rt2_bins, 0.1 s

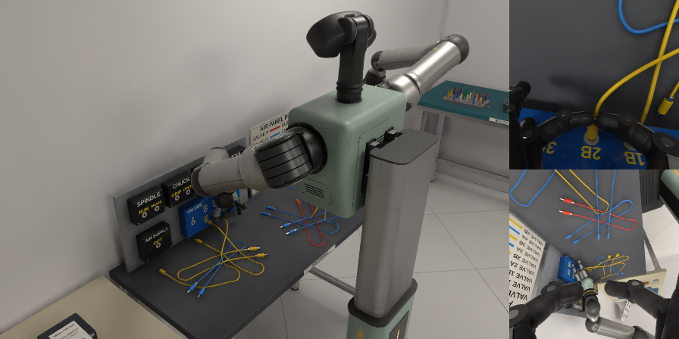R 344 -493 347, 18 55 -82, -95 32 0, 20, tips 0 -20 129, 23 99 132, 0 18 131, -23 103 129. L 584 -43 59, 23 0 -97, -10 99 -3, 1, tips 0 11 129, 23 -77 145, 0 -8 132, -23 -77 145. Base. Camera -526 971 1077, 60 -65 -47, -74 -67 -2

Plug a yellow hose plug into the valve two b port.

0 128 128 128 128 128 128 214 128 128 128 128 128 128 128 128 128 128 128 128 128 128 129 128 128 128 255 128 128 128 128 128 128 128 128 128 128 128 128 128 128 128
